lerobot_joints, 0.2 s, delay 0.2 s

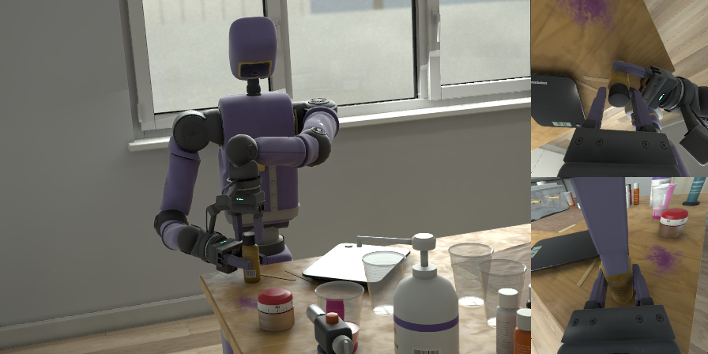R joints 7 19 -8 107 -102 34 -58, 429 -78 44, 74 66 -12, 67 -74 0, 33. L joints 89 -11 -69 51 -112 101 18, 425 -81 98, 0 0 -100, -64 -76 0, 37. Torso joints 248. Camera 1781 -227 504, -97 13 -20, 15 99 -7
{"right_j1.pos": 6.9, "right_j2.pos": 18.9, "right_j3.pos": -8.1, "right_j4.pos": 106.6, "right_j5.pos": -102.3, "right_j6.pos": 34.1, "right_j7.pos": -58.1, "right_grip.pos": 49, "left_j1.pos": 88.8, "left_j2.pos": -10.9, "left_j3.pos": -69.4, "left_j4.pos": 51.3, "left_j5.pos": -112.0, "left_j6.pos": 100.9, "left_j7.pos": 18.2, "left_grip.pos": 55, "t1.pos": 247.5}

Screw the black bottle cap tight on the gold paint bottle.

{"right_j1.pos": 7.0, "right_j2.pos": 18.9, "right_j3.pos": -8.1, "right_j4.pos": 106.4, "right_j5.pos": -102.1, "right_j6.pos": 34.0, "right_j7.pos": -58.4, "right_grip.pos": 0, "left_j1.pos": 88.8, "left_j2.pos": -10.8, "left_j3.pos": -69.4, "left_j4.pos": 51.3, "left_j5.pos": -112.0, "left_j6.pos": 101.0, "left_j7.pos": 18.9, "left_grip.pos": 0, "t1.pos": 247.4}
